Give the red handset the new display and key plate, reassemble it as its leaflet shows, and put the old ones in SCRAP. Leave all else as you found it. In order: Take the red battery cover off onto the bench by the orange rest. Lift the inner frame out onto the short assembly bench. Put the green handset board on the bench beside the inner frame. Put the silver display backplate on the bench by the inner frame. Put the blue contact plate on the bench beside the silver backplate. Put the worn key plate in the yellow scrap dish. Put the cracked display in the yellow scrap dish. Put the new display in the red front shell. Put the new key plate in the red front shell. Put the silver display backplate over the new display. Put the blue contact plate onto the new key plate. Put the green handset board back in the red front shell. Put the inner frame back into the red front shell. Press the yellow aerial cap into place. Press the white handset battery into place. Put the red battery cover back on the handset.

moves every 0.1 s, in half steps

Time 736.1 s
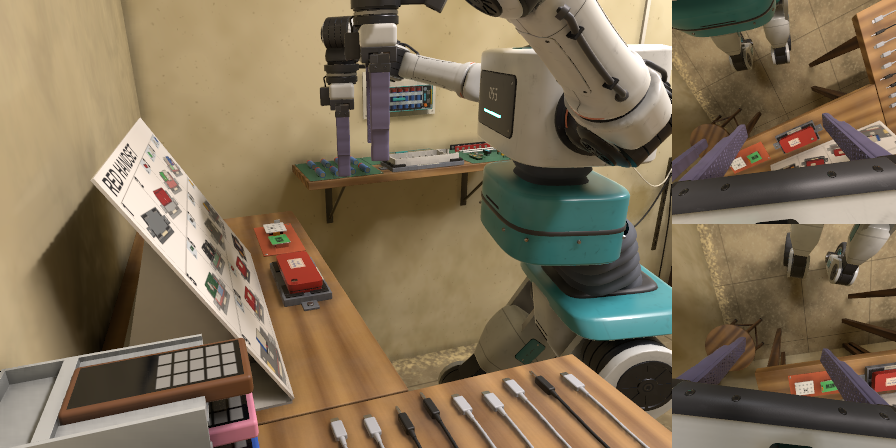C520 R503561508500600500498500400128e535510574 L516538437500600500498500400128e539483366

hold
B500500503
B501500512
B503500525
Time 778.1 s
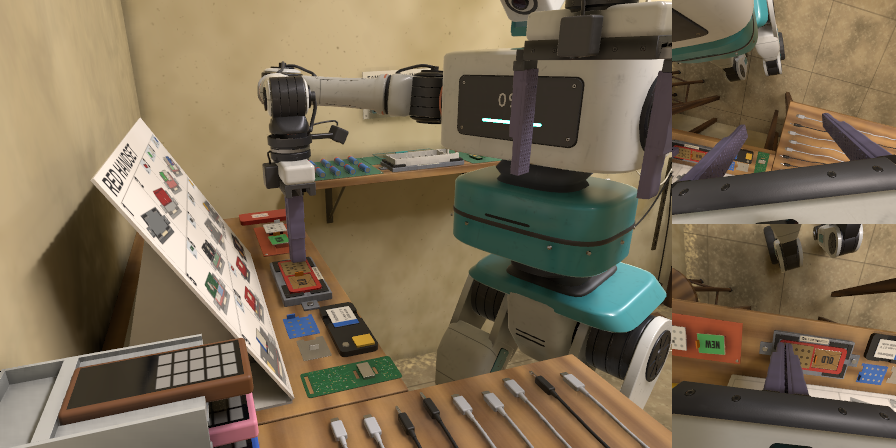C520 R482584442500600500528500404001e472519517 L566538381500600500563500422128e626487339

R500482500
R500478500
R500484500
hold
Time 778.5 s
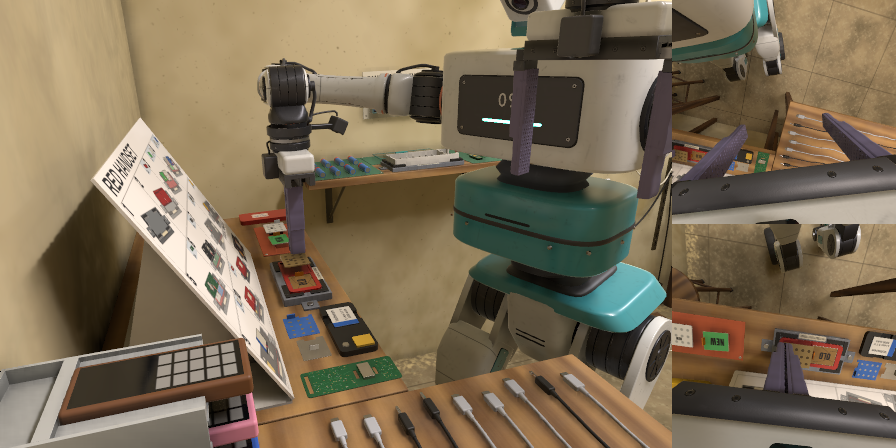C520 R482581442500600500528500404001e472518517 L566538381500600500563500422128e626487339

hold
hold
R491500515
R481500534500498500500
R471500554
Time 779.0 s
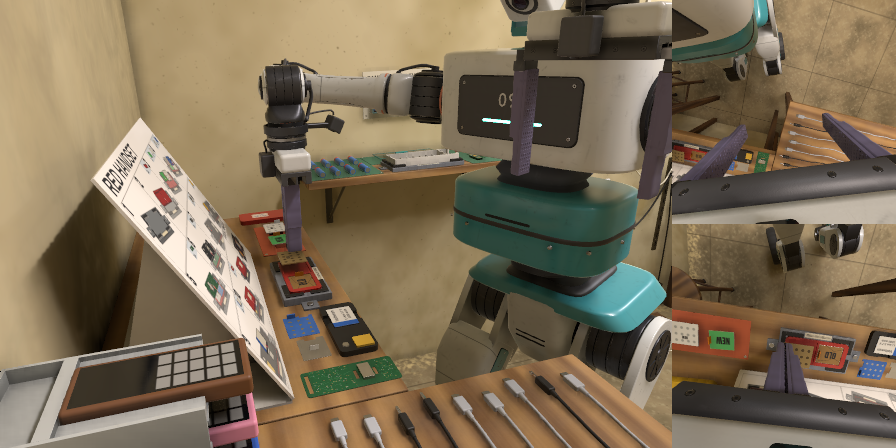C520 R480581446500600500528500404001e473519521 L566538381500600500563500422128e626488339

R464500566
R458500576
R456500582501498498500
R453500583
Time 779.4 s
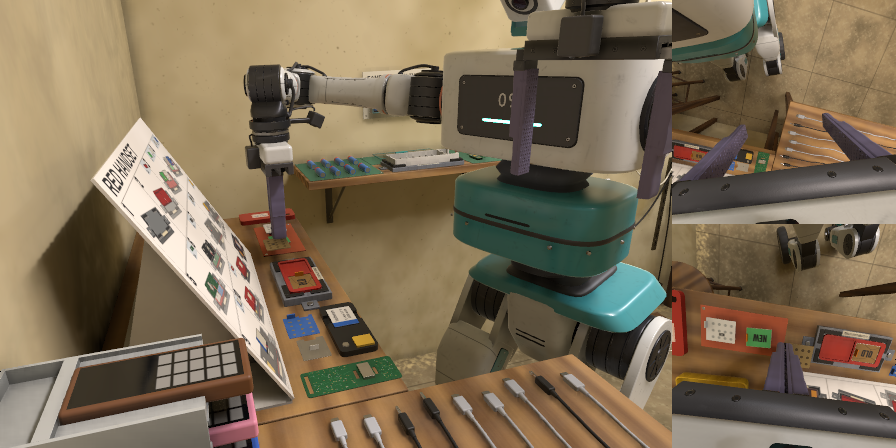C520 R472581460500600500529500404001e479521537 L566538381500600500563500422128e626488339

R450500578502498501500
R440500570
R429500559
R418500540
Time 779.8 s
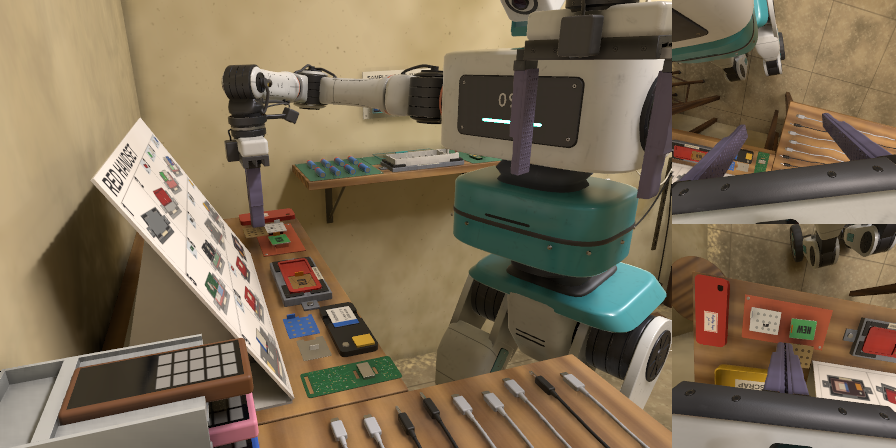C520 R460581476500600500530500405001e485523547 L566538381500600500563500422128e626488339

R413500524502498501500e491494485
R420500509e482490474
R430500502
R450500499
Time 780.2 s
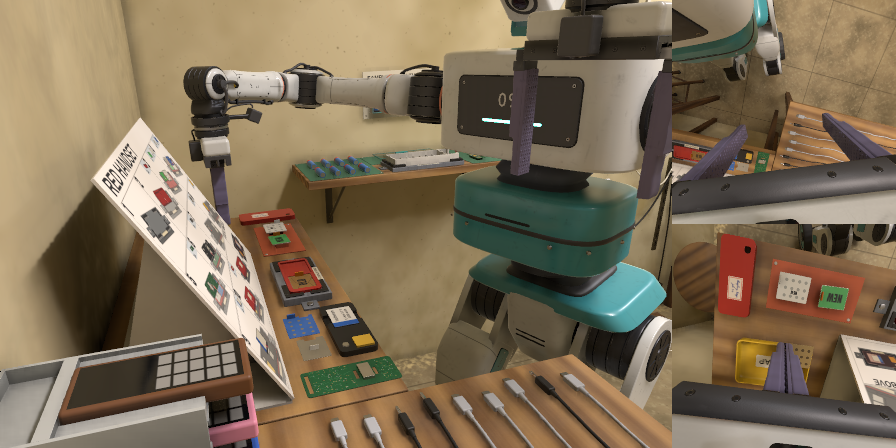C520 R440581481501600500531500405001e482522542 L566538381500600500563500422128e626487339

R468500498
R484500498
R494500498500498500500
hold
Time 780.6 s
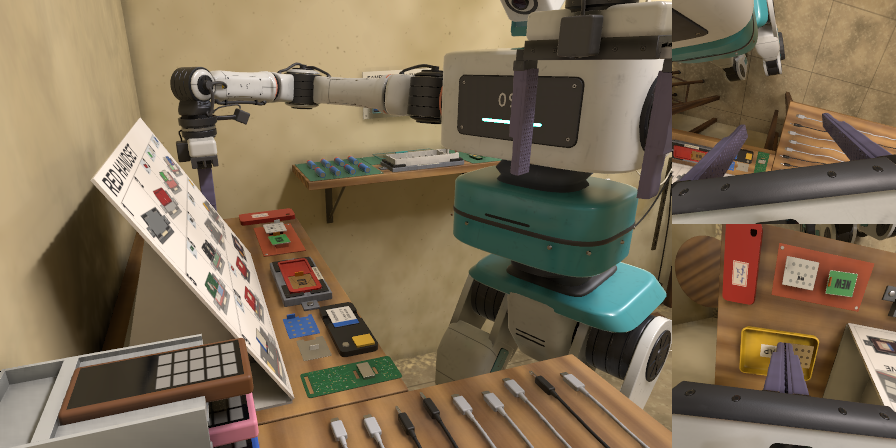C520 R436581481500600500532500405001e481521540 L566538381500600500563500422128e626487339

R501500498499500502500
hold
hold
R500518500
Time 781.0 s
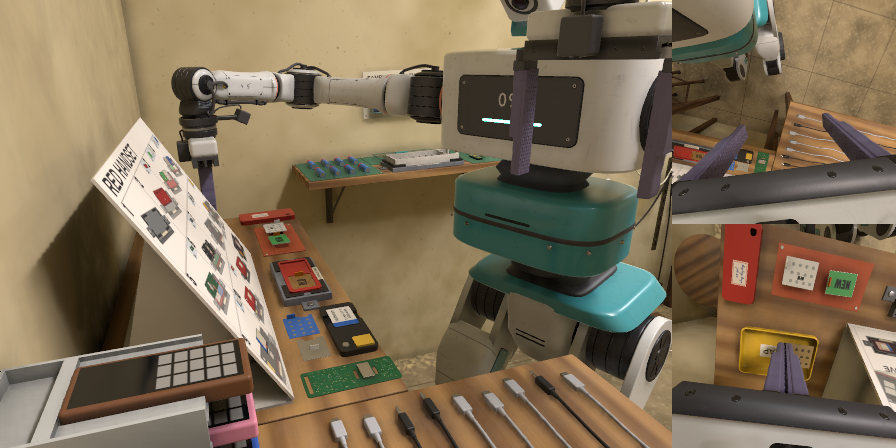C520 R436581481500600500532500405001e481522540 L566538381500600500563500422128e626487339

R501532498
R503530500
R501520498
R500512500
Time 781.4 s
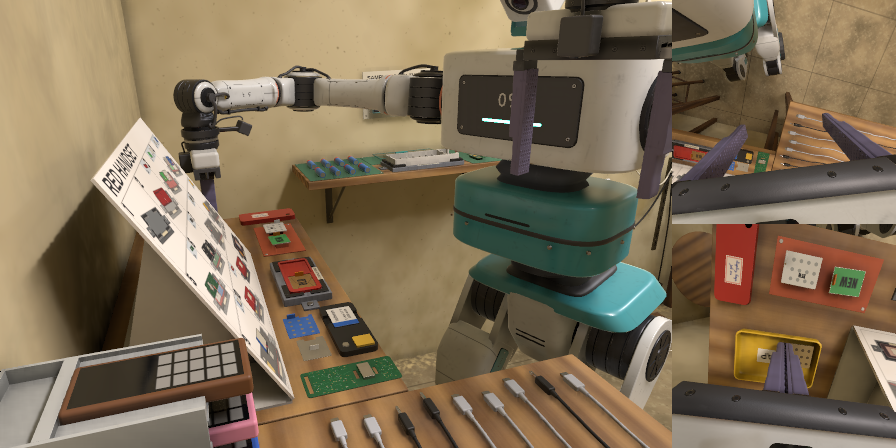C520 R436587481500600500532500405001e481523541 L566538381500600500563500422128e626487339

R500506500500500500513
R500502500
hold
hold
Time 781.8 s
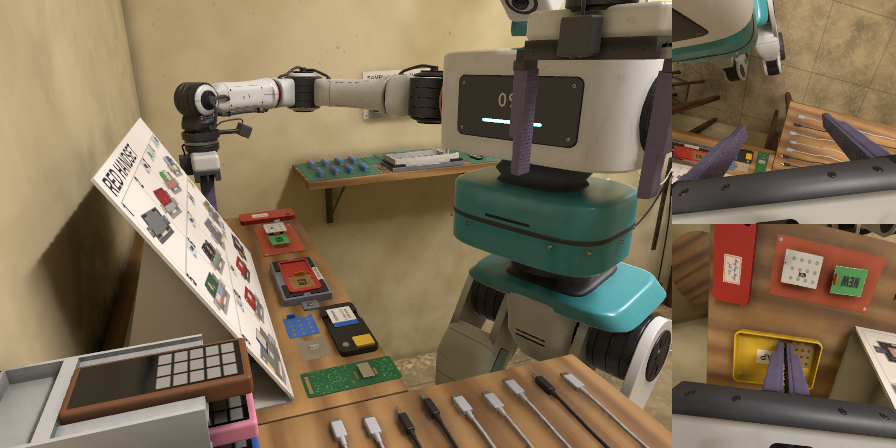C520 R436588481500600500532500405013e481523541 L566538381500600500563500422128e626487339

hold
hold
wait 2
R500482500
R504464498
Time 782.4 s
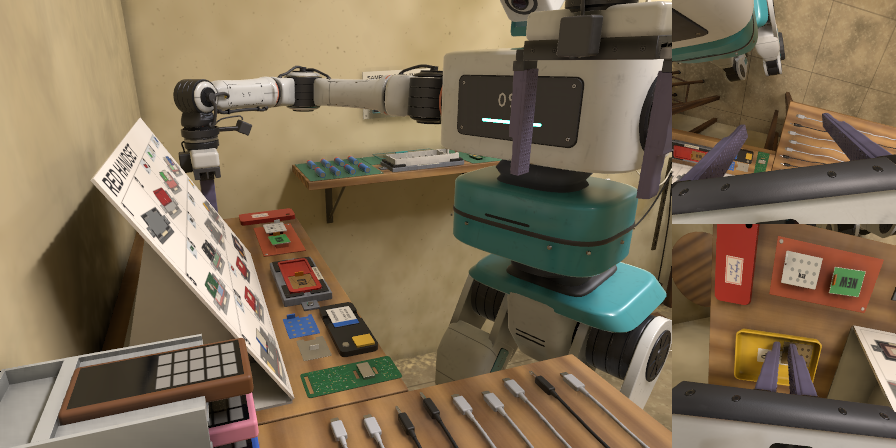C520 R436585481500600500531500405014e481523541 L566538381500600500563500422128e626487339

R529466485
R558478471
R575490462
R581498454
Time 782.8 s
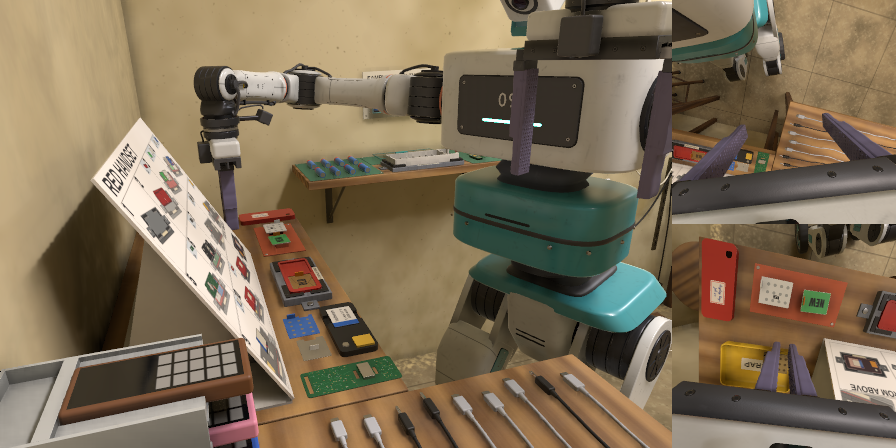C520 R449581474499600500531500405014e482522541 L566538381500600500563500422128e626487339

R577500446501502498500e489494481
R572500437e481488465
R564500428
R557500423498502499500
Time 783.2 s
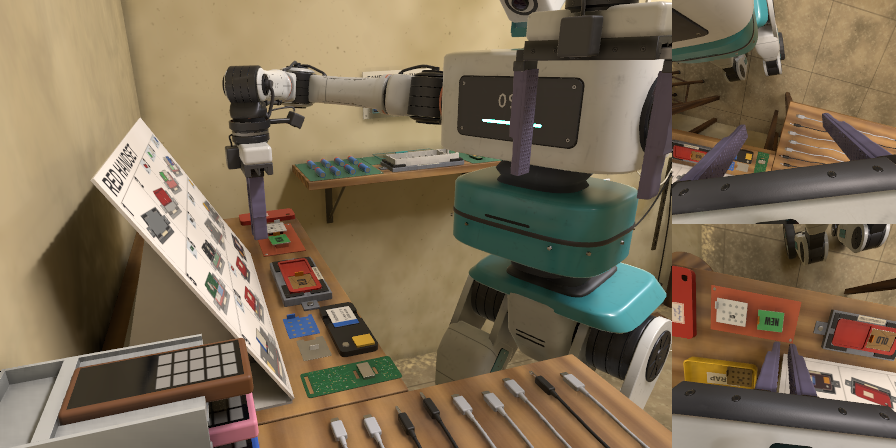C520 R464581459499600501530501405014e478520534 L566538381500600500563500422128e626488339

R553500419
R551500418
R549500417
R548502418498502499500e483488421
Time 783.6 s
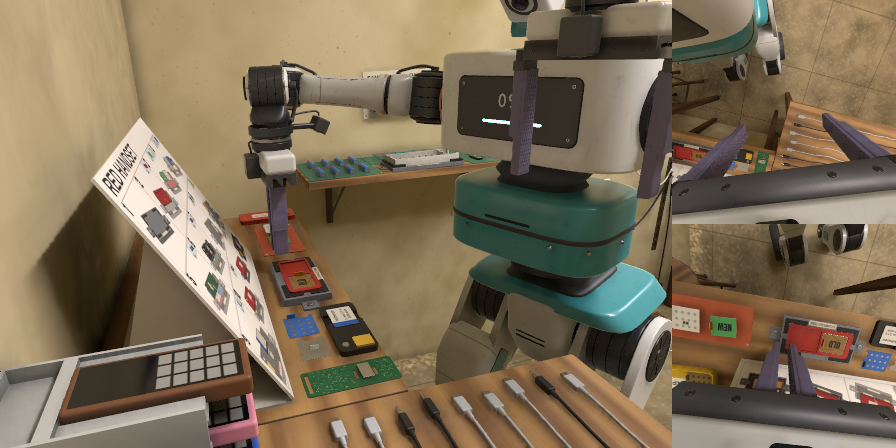C520 R476581441500600500530501404014e472519518 L566538381500600500563500422128e626488339

R544502428
R535500439
R526500457498502499500
R516500472
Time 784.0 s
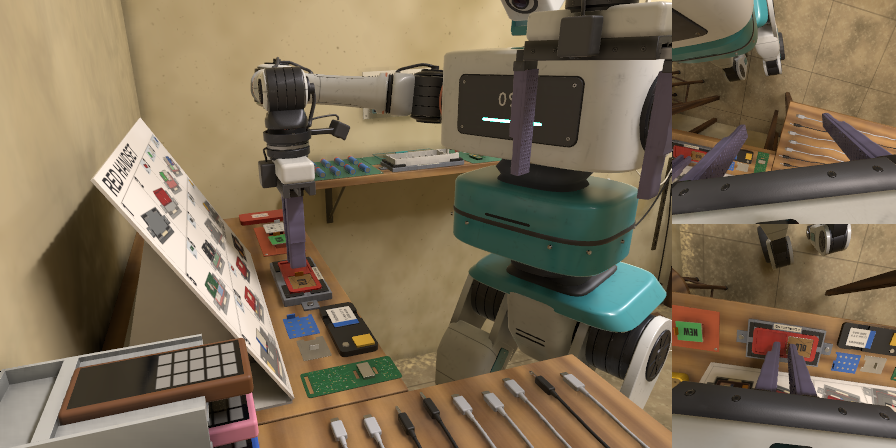C520 R483581429500600500528500404014e471517504 L566538381500600500563500422128e626487339

R508500486
hold
hold
hold
R500510500
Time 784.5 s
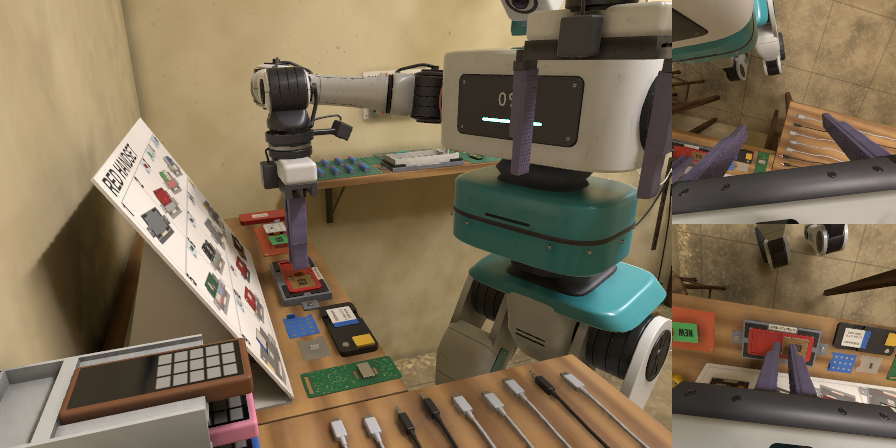C520 R483581428500600500528500404014e471517502 L566538381500600500563500422128e626487339

R500520500
R499520502
R499512502
R500506500
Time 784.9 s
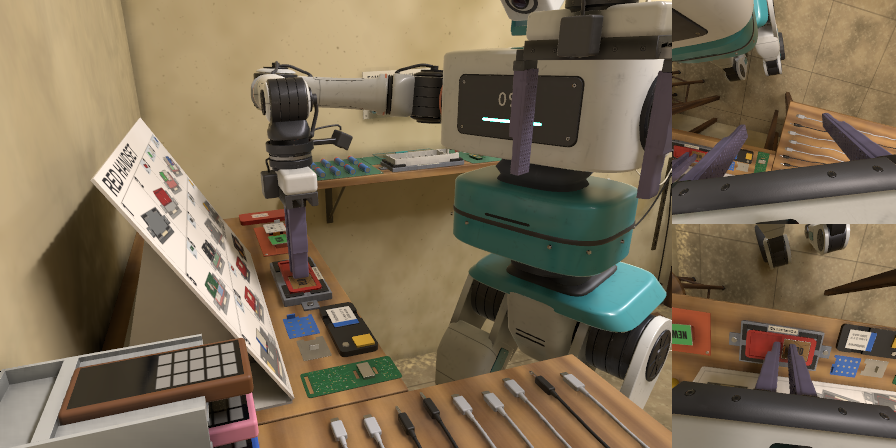C520 R483585428500600500528500404014e470519502 L566538381500600500563500422128e626487339

R500504500
hold
hold
R500500500500500500486
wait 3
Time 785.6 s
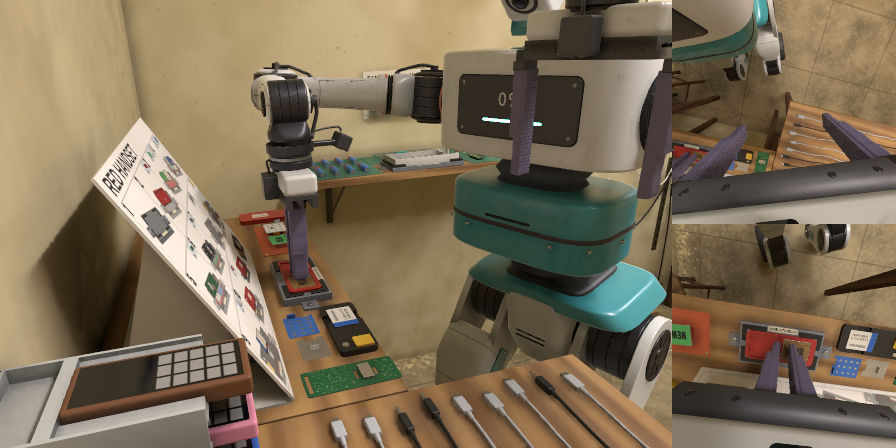C520 R483585428500600500528500404014e470519502 L566538381500600500563500422128e626487339

hold
hold
hold
R500496500
R500490500
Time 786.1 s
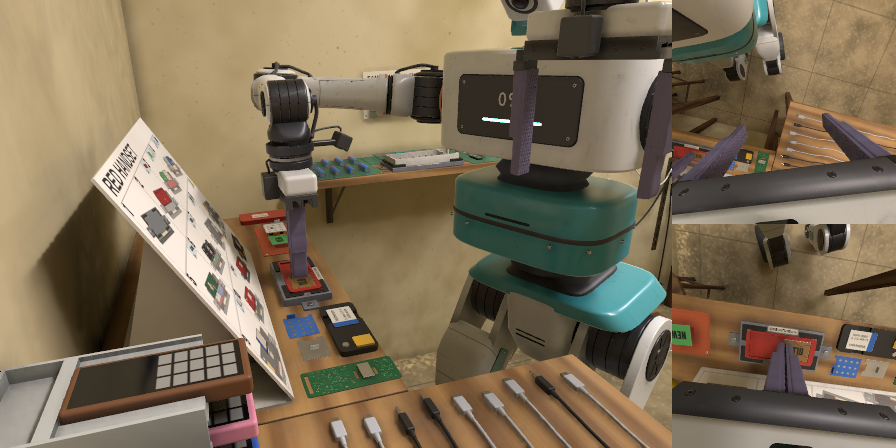C520 R483585428500600500528500404001e470519502 L566538381500600500563500422128e626487339

R500480500
R500476500
R500484500
hold
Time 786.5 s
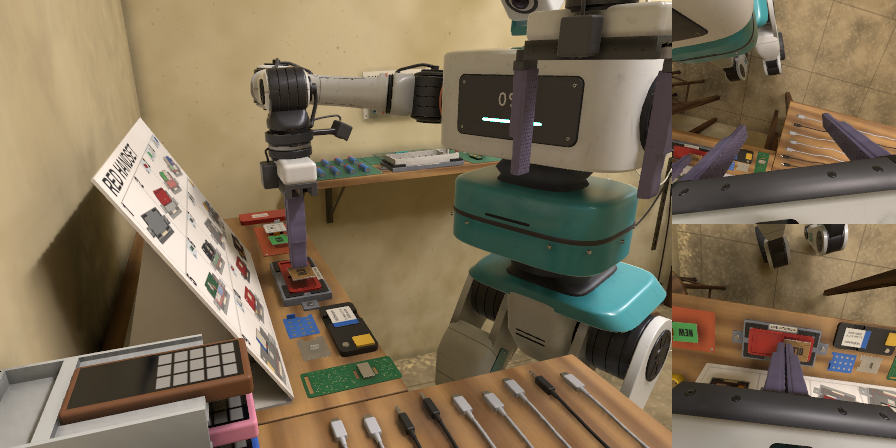C520 R483581428500600500528500404001e471518502 L566538381500600500563500422128e626487339

hold
R491500518
R482500539
R472500562500498500500
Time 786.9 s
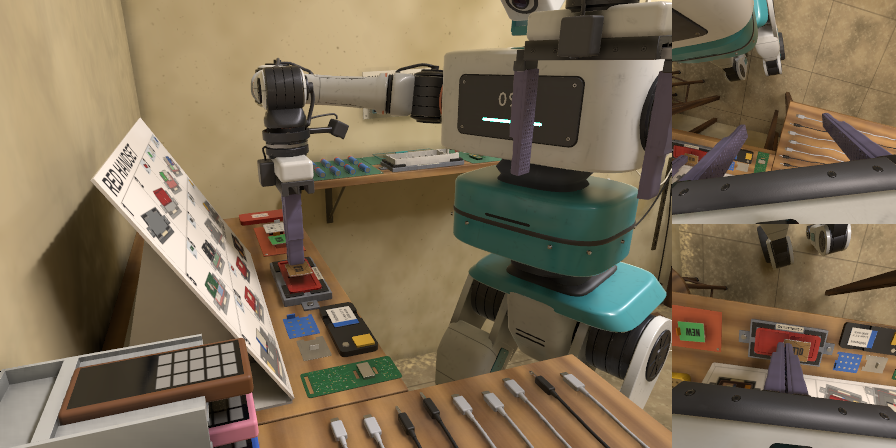C520 R481581432500600500528500404001e471518507 L566538381500600500563500422128e626487339

R464500579
R458500589e520500592
R455500594
R454500596502498501500
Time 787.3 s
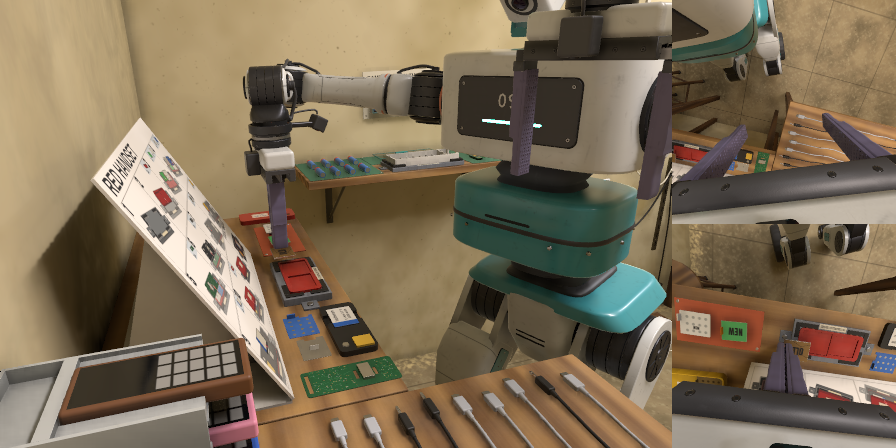C520 R473581451500600499529499404001e475519527 L566538381500600500563500422128e626488339

R452500594
R444500588
R433500582
R422500574501498498500
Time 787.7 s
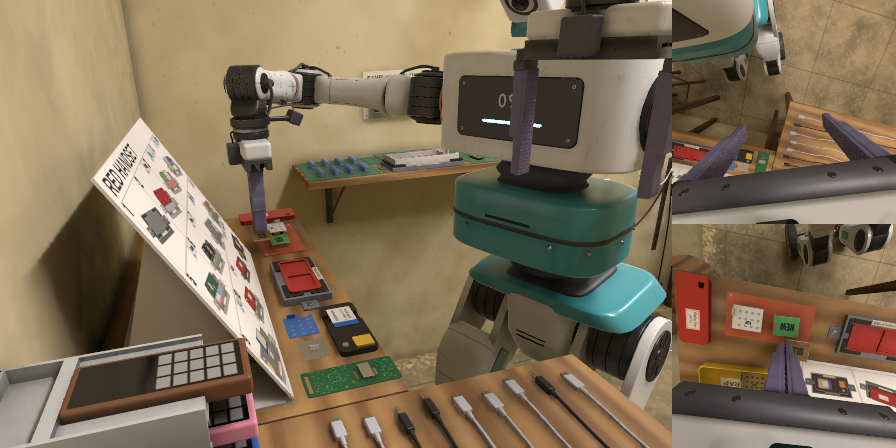C520 R460581471500600500530500405001e482522543 L566538381500600500563500422128e626488339

R415500563
R410500557
R411500552
R420500544e496492492
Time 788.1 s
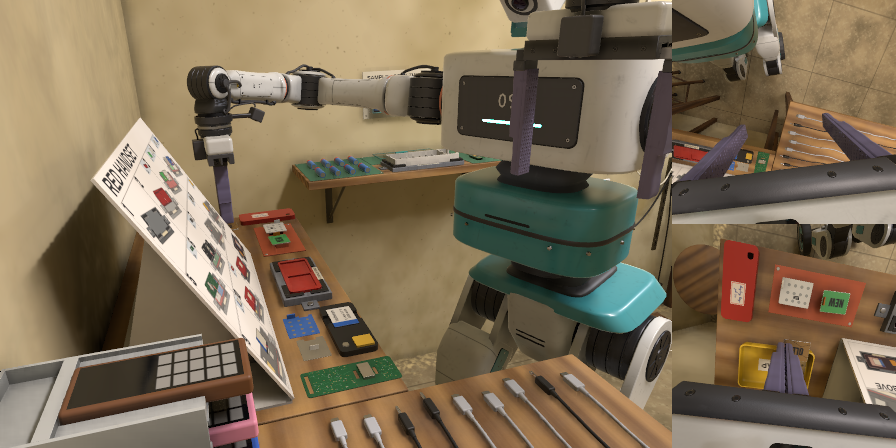C520 R441581484501600499531499405001e484523545 L566538381500600500563500422128e626488339

R432500536502498504500
R449498526
R466500517502498501500
R482500506
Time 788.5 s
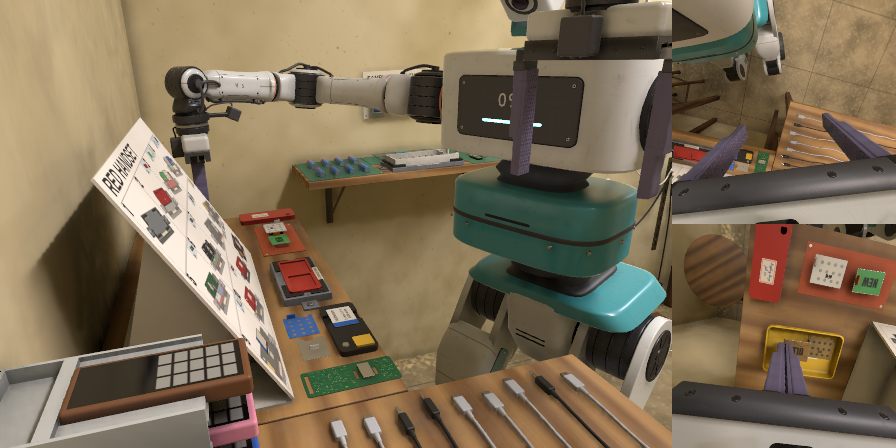C520 R429581491501600500532500405001e483522543 L566538381500600500563500422128e626487339

hold
hold
hold
R500518500
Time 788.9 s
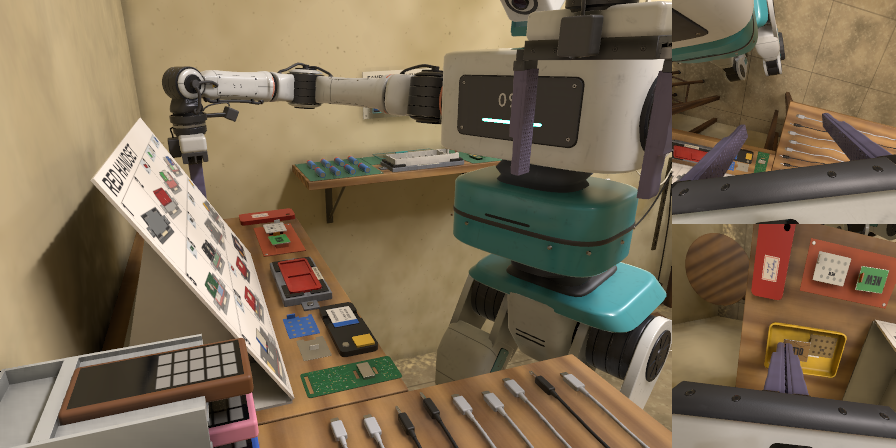C520 R429581491500600500532500405001e482522542 L566538381500600500563500422128e626487339

R500534500
R500530500
R500518500499500502500
R500510500
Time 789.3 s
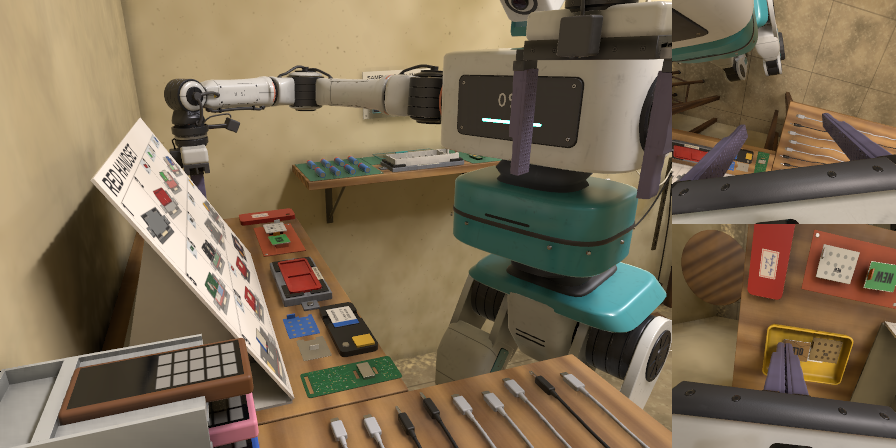C520 R429586491500600500532500405001e483523543 L566538381500600500563500422128e626487339

R500508500500500500513
hold
hold
hold
